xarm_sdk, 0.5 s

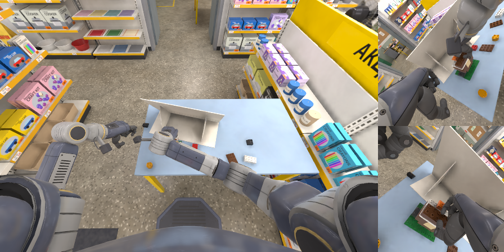R 437 112 875, 1 1 -100, 100 -5 1, 8, tips 18 31 107, 18 62 108, 6 45 63, -10 43 56, -22 42 51. L 402 280 953, 1 0 -100, -82 57 -1, 24, tips 17 -20 107, 17 -74 108, 6 -44 74, -9 -41 66, -21 -39 60. Base. Head 0 56. Camera 103 2 1512, 56 0 -83, 0 -100 0
right.set_servo_cartesian([437.0, 111.7, 875.1, 179.7, -0.5, 87.0])
right.set_gripper_position(70)
right.move_thumb(17.7, 30.7, 106.6)
right.move_index(17.8, 62.2, 108.0)
right.move_middle(6.1, 45.0, 62.7)
right.move_ring(-10.3, 43.1, 56.1)
right.move_little(-22.0, 41.8, 51.0)
left.set_servo_cartesian([402.2, 280.5, 952.7, -179.7, 0.4, -125.0])
left.set_gripper_position(210)
left.move_thumb(16.7, -20.1, 106.7)
left.move_index(16.5, -73.9, 107.8)
left.move_middle(6.5, -43.9, 74.0)
left.move_ring(-9.5, -40.6, 65.6)
left.move_little(-21.4, -39.1, 59.7)
base.move(0.0, 0.0, 0.0)
head.move(0.1, 56.0)

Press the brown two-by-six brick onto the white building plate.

right.set_servo_cartesian([434.8, 108.8, 857.7, 180.3, 0.1, 86.7])
right.set_gripper_position(0)
right.move_thumb(17.7, 39.3, 102.9)
right.move_index(19.9, 52.1, 102.8)
right.move_ring(-10.6, 42.5, 55.8)
right.move_little(-21.3, 40.9, 51.6)
left.set_servo_cartesian([402.0, 280.8, 952.9, -179.7, 0.4, -125.0])
left.set_gripper_position(209)
left.move_thumb(16.7, -20.2, 106.7)
left.move_index(16.4, -74.3, 107.9)
left.move_middle(6.5, -43.9, 74.1)
left.move_ring(-9.5, -40.6, 64.8)
left.move_little(-21.2, -39.6, 59.2)
